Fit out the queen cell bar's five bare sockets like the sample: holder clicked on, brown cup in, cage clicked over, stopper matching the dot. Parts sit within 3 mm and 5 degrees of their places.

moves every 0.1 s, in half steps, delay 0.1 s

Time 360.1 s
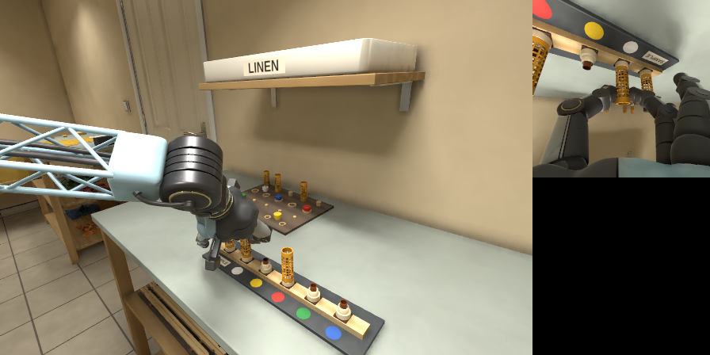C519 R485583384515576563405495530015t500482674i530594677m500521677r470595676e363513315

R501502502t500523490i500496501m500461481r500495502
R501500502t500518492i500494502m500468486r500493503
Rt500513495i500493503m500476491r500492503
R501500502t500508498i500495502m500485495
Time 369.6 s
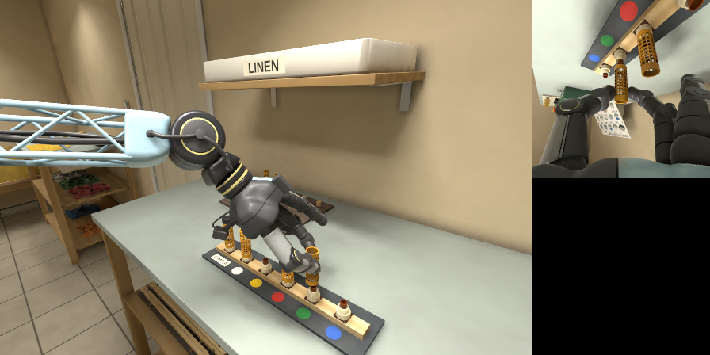C519 R517576353564577496514494599016t500480675i530605672m500518677r470594676e366513311

R506508498
R502508499
R499508498
R500510500
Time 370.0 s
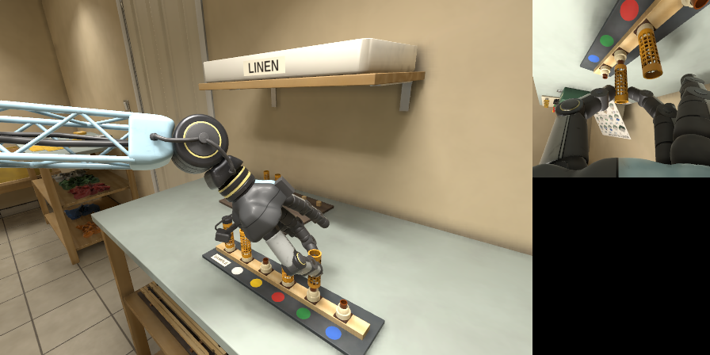C519 R518578352564577496514494599016t500480675i530605672m500518677r470594676e367513312

R500516500
R500522500
R500524500
R500520500
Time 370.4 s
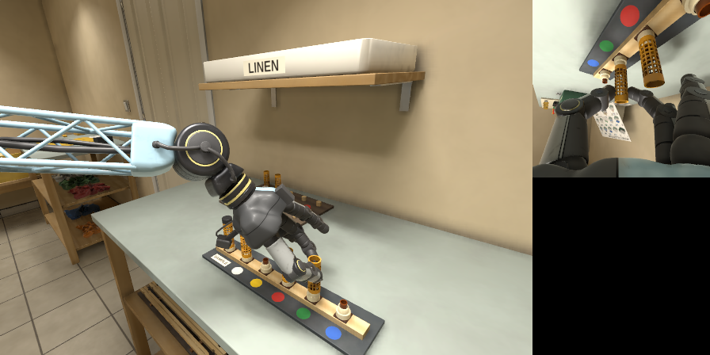C519 R518582352564577496513494599016t500480675i530605672m500518677r470594676e368513312

R502520499
R502520499
R504526499
R504528499
